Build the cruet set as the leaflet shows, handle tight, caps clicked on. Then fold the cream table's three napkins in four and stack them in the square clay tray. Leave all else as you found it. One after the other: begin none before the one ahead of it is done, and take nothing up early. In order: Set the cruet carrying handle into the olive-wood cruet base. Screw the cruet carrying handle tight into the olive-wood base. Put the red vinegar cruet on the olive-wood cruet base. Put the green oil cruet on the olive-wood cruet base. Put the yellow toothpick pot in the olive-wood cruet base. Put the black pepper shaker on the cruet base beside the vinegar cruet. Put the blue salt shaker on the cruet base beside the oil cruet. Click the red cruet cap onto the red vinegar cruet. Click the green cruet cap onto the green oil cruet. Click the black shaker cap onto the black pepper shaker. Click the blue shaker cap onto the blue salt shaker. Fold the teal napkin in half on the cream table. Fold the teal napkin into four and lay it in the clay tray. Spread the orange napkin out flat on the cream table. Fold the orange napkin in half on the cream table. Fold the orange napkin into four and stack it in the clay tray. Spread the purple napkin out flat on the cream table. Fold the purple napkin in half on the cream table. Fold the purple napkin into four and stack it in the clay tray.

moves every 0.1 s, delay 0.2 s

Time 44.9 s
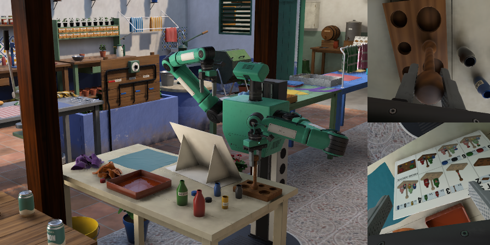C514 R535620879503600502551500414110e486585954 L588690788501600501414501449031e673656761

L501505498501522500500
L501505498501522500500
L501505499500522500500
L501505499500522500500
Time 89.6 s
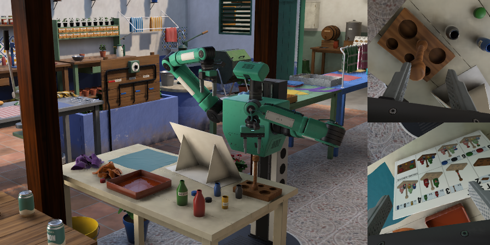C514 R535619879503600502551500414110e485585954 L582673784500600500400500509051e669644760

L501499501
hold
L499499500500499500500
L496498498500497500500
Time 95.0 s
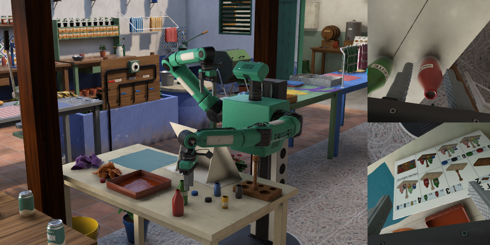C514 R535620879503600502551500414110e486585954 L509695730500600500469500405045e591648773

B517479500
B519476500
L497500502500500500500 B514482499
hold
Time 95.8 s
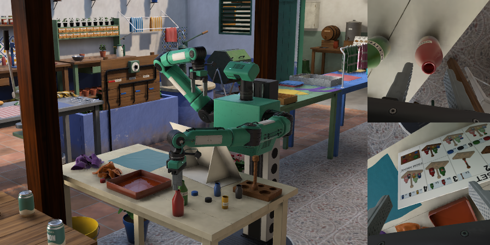C514 R525619880503600502551500414110e474584955 L497695731500600500469500405045e580648774

hold
hold
hold
hold
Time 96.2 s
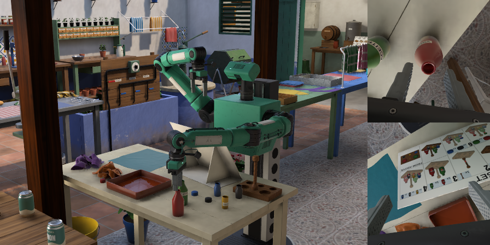C514 R523620880503600502551500414110e474585955 L496695731500600500469500405045e579649774

hold
L501501501500500500497
L501503501500500500494
L502505500
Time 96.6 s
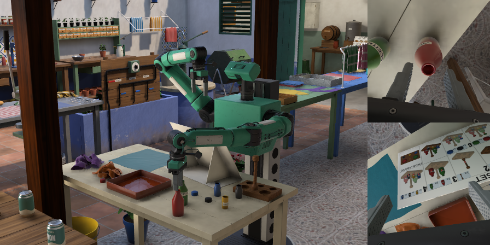C514 R524620880503600502551500414110e474585955 L497695731500600500469500405045e580648774

L502507500500500500496
L502507500
L501507501
L501505501
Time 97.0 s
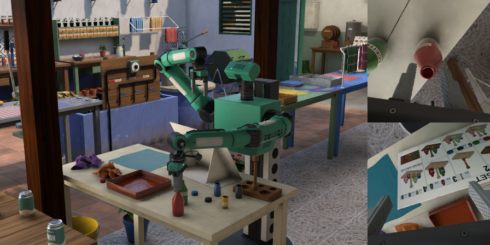C514 R524620880503600502551500414110e474585955 L497698730500600500469500405035e580650774

L501503501
hold
hold
hold
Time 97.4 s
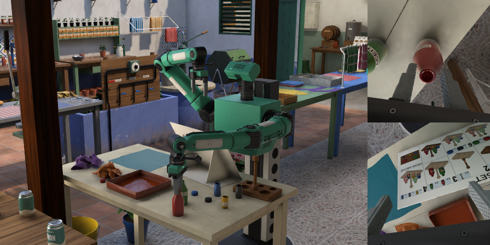C514 R524620880503600502551500414110e474585955 L497700730500600500469500405035e580651774

L502499501500500500465
hold
hold
hold
hold
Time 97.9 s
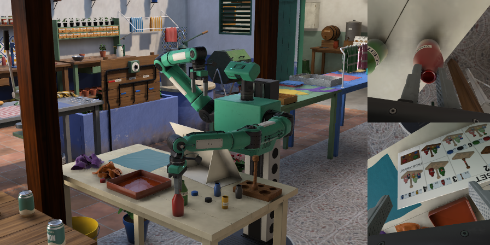C514 R524620880503600502551500414110e474585955 L497700730500600500469500405022e580651774

hold
L502492501
L502483501
L503471502
L504463504
L508459505
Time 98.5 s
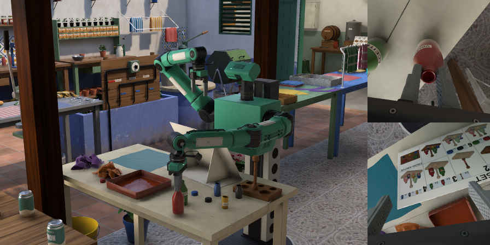C514 R524620879503600502551500414110e474585955 L497696730500600500469500405022e580650774

L513461508
L523471512e529486486
L532482517e540493479
L538492519e547498478
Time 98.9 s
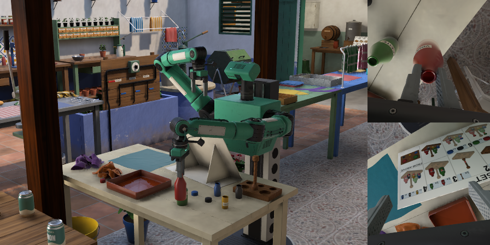C514 R524620880503600502551500414110e474585955 L501680733500600500469500405022e583643773

L539497521
L539499523
L537499525
L536500526501498500500
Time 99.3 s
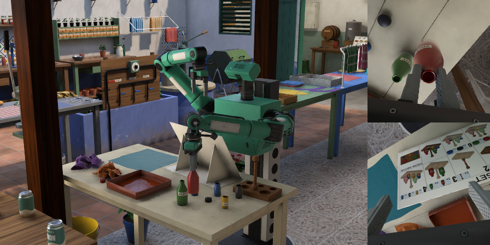C514 R524620879503600502551500414110e474584955 L516677741500600499469499405022e602641764

L535500527501496500500e536501493
L534500528501495499500e533500495
L533499530501495499500
L532499531500495500500
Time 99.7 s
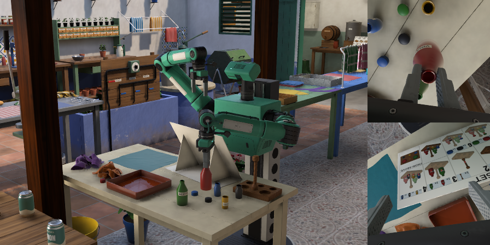C514 R524620879503600502551500414110e474585955 L530677751499600499472499404022e619642760

L531499531500495500500
L531499531501495500500
L531499531501495500500
L532499531501495500500e525499501
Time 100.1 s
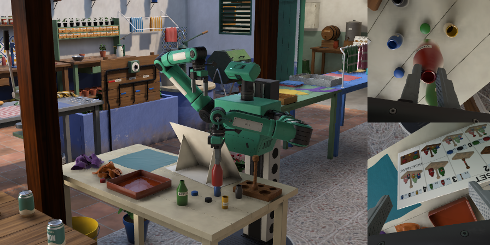C514 R524620879503600502551500414110e474585955 L543677764500600499479499402022e632643758

L532499531500495499500e525499501
L531499531501494499500e523498502
L531500530501494500500
L531499530501495500500
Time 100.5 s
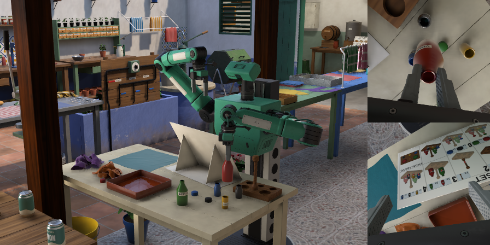C514 R524619879503600502551500414110e474584955 L556677776500600499487499401022e644643759

L532499531500495500500
L531502531500495500500
L529507529500495500500
L521516521501496499500
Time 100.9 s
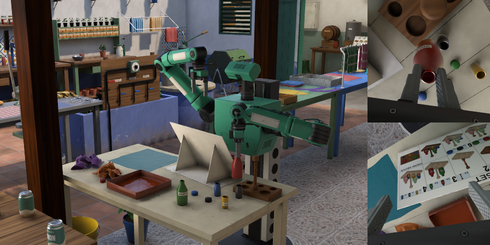C514 R524620879503600502551500414110e474585955 L569677789499600499494499400022e654643760

L512524512
L504523505
L502517503
L501508502e503501500
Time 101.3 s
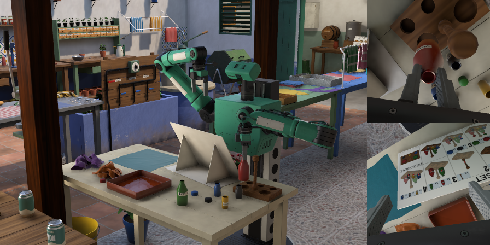C514 R524620879503600502551500414110e474585955 L576685796500600500499500400022e660646761

hold
hold
hold
hold
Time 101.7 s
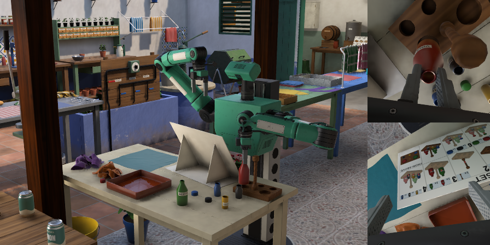C514 R524620879503600502551500414110e474585955 L576689796500600500499500400022e661647762

hold
L499499501
L498499501
hold
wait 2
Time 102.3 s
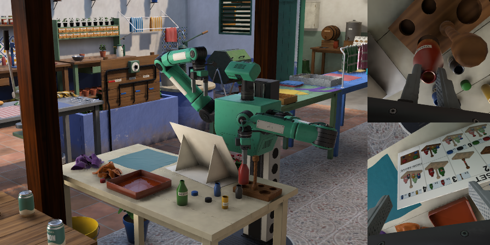C514 R524620879503600502551500414110e474585955 L576689796500600500499500400022e661647761

L501500501
L501503501
L500505501
L500505501
L500504502
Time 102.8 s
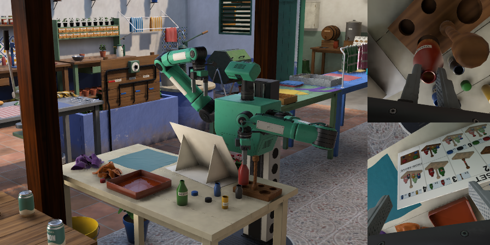C514 R524620879503600502551500414110e474585955 L576689796500600500499500400022e661648761

L500504502
L500504501
L501505501
L501505501
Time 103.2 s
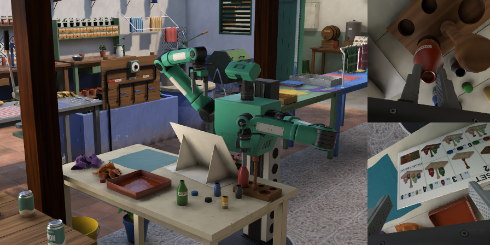C514 R524620879503600502551500414110e474585955 L575692796500600500499500400022e661649761

L501505501
L500504501
L500499501
hold
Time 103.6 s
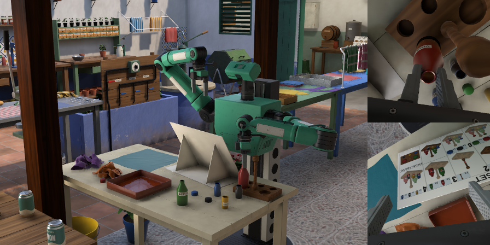C514 R524619880503600502551500414110e474584955 L576694796500600500499500400022e661650761

hold
hold
hold
hold
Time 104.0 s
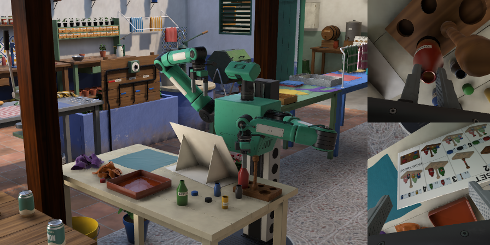C514 R524620879503600502551500414110e474585955 L575694796500600500499500400022e661650761

L501499501
L502499501
L503500501
L502501501
L501502502
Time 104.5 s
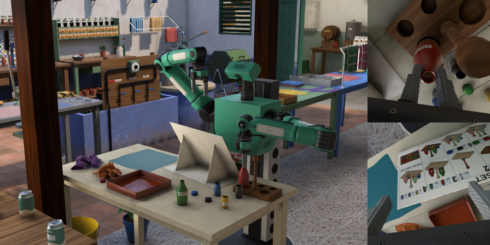C514 R524620879503600502551500414110e474585955 L576694796500600500499500400022e661650761

L500502502
L500502501
L500502501
L500502501
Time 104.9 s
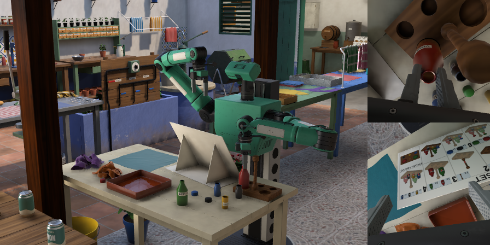C514 R524620879503600502551500414110e474585955 L576695796500600500499500400022e662650761

L500502501
L500502501
L500503501
L500503501
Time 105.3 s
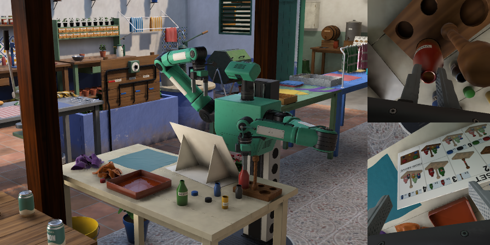C514 R524620879503600502551500414110e474585955 L576696796500600500499500400022e662651761

L501502501
L501502501
L500499501
hold
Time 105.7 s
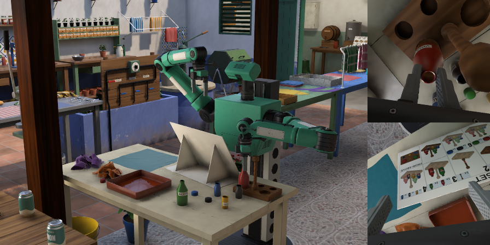C514 R524619879503600502551500414110e474585955 L576698796500600500499500400022e662652761

hold
hold
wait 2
L501499501500500500515
hold
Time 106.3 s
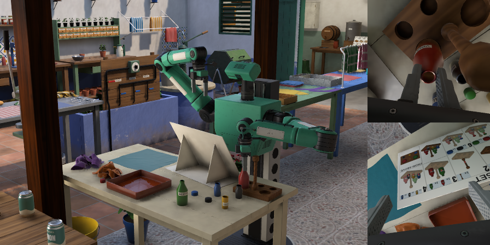C514 R524620879503600502551500414110e474585955 L576698796500600500499500400022e662652761

hold
hold
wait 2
L500491501
L499481501
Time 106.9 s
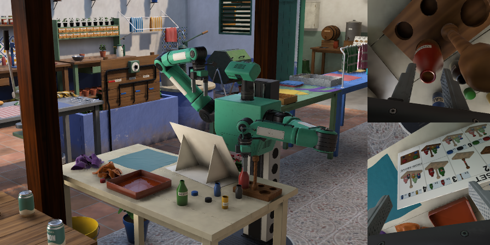C514 R524620879503600502551500414110e474585955 L576698796500600500499500400037e662652761

L496470499
L490466496500501500500
L478473490500503500500
L466485485500506500503
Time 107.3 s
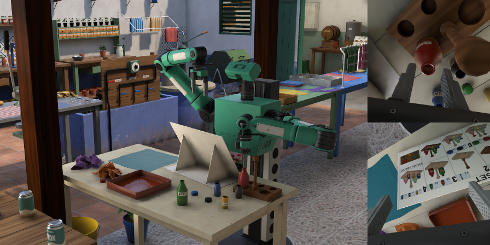C514 R524620879503600502551500414110e474585955 L576691796500600500499500400037e661649761

L459495481500507500500e465496494
L457499480499506500500e465496495
L458499480499506501500
L458499481499506501500
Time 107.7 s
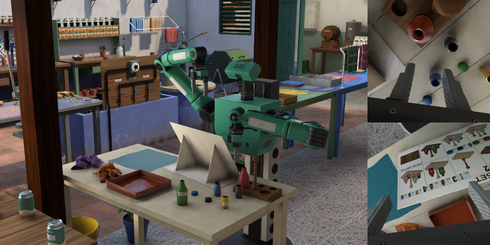C514 R524620879503600502551500414110e474584955 L563683790500600501492501400040e649646759

L458500480499506501500
L458500480499507500503
L458500480500507500500
L458499480500506501500e464498504
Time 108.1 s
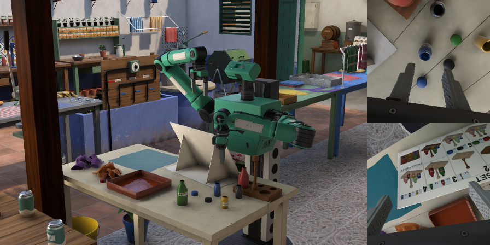C514 R524620879503600502551500414110e474584955 L548683782500600500484500401040e634646758

L458500480499506501500e463496506
L458499480499506501500e463497507
L458499480499506501500e460499509
L458499479499506501503e459499511
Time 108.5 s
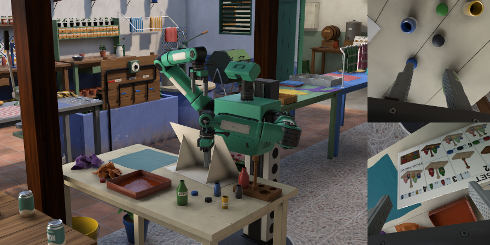C514 R524620879503600502551500414110e474585955 L528683772500600501474501403043e619645759

L458502479499507501500e459501513
L460505481499507501500e460502514
L471516486499505500500e470506512
L483525491
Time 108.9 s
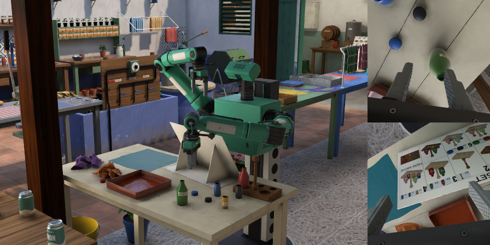C514 R524620879503600502551500414110e474584955 L510683763500600501465501406046e602644764

L493525495
L498517499
L501509500
hold
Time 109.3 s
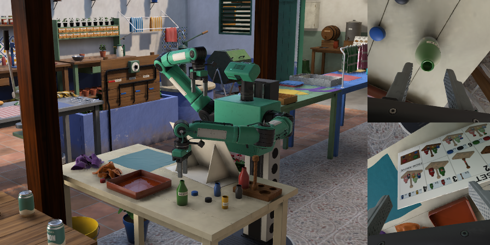C514 R524620879503600502551500414110e474585955 L501692759501600500461500408046e593648767

hold
L501499501
hold
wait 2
L502499500
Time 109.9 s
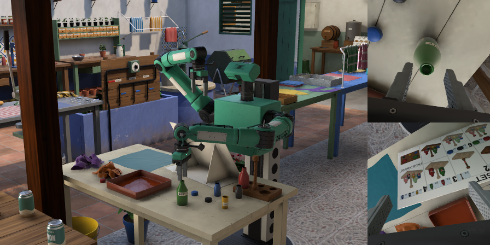C514 R524620880503600502551500414110e474585955 L501694759500600500461500408046e594649766

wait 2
L501499501
hold
L501500501500500501497
L501502501
L501504501500500500497
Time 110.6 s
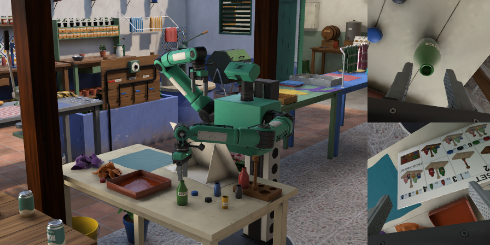C514 R524620880503600502551500414110e474585955 L501694759500600500461500408046e594649766

L500507502
L499508502500500500496
L499508502
L500507501
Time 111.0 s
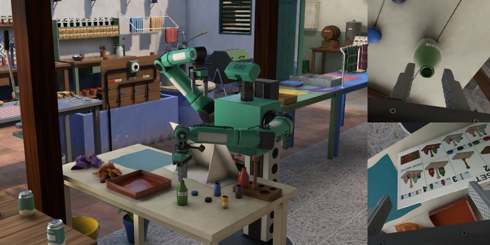C514 R524620880503600502551500414110e474585955 L501696759500600500461500408040e594650766

L501505501
L501503501
hold
hold
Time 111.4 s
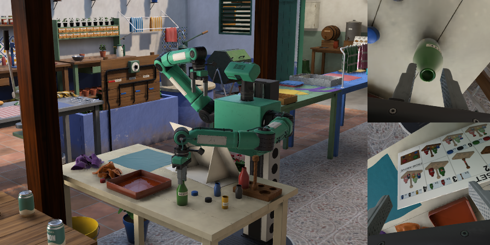C514 R524620880503600502551500414110e474585955 L501700759500600500461500408036e594652766

hold
L501498501500500500465
hold
hold
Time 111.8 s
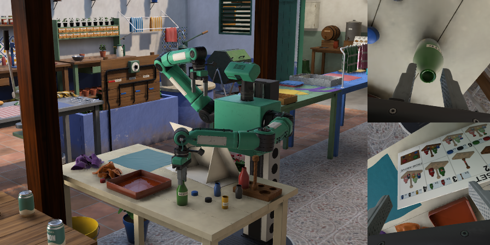C514 R524620880503600502551500414110e474585955 L501700759500600500461500408036e594652766

L501499500
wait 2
L501491501500499500500
L501482500500498500500
L501470500500497500500
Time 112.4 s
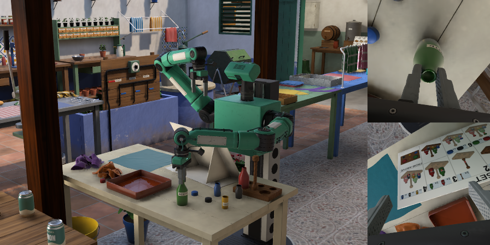C514 R524620880503600502551500414110e474585955 L501700759500600500461500408021e594652766

L502463501500496500500e498482503
L506459501500495500500e501479502
L511462500500493500500e506481500
L517473500500489500500
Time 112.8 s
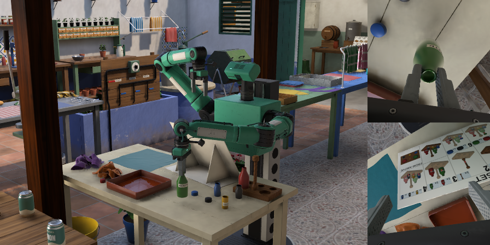C514 R524619880503600502551500414110e474585955 L501687759500600500466500406021e593647767

L521483501500486500500
L526492501500484500500
L529496501500483500500
L531498501500482500500
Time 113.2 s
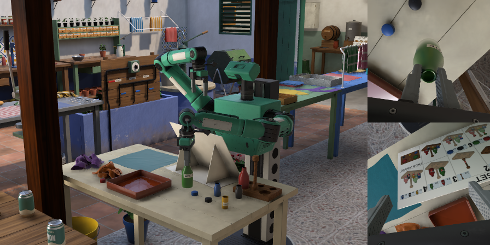C514 R524620880503600502551500414110e474584955 L508677759500600500482500402021e599641765

L532499501500483500500
L532499501500483500500e527499493
L532499501501483499500
L531498502501483499500
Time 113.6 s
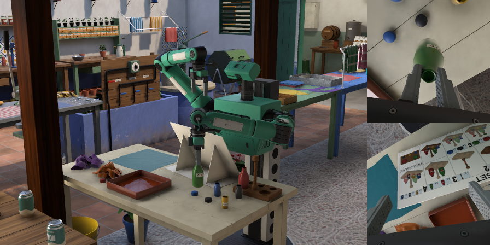C514 R524620879503600502551500414110e474584955 L521677760499600500507500400021e611642761

L531498502500483500500
L531498501500483500500
L532499501500483500500
L532499502500483500500
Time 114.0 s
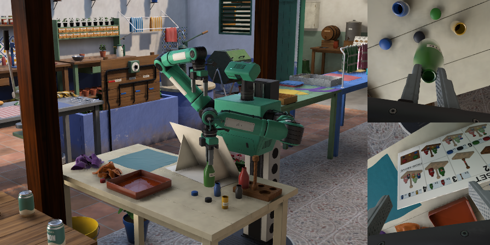C514 R524620879503600502551500414110e474585955 L534677760499600500532500405021e623642759

L531499502500483500500
L531498502500483499500
L531498502500483499500e527500501
L531498502500483500500e529500502
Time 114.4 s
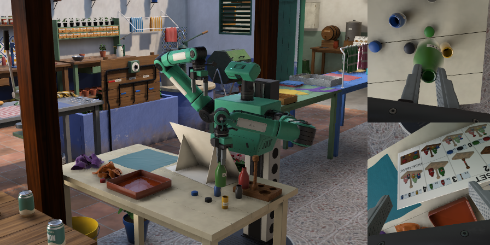C514 R524620879503600502551500414110e474585955 L547677760499600500554500416021e636643758

L531499501500483500500e530500503
L531499501500483500500
L531499502500483500500
L531499502500483500500
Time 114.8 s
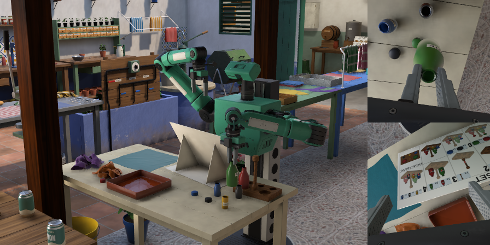C514 R524620879503600502551500414110e474584955 L560677761500600500573500432021e649643759

L531498502500483500500
L531498502500483500500
L530499503500483499500
L528499505500483499500
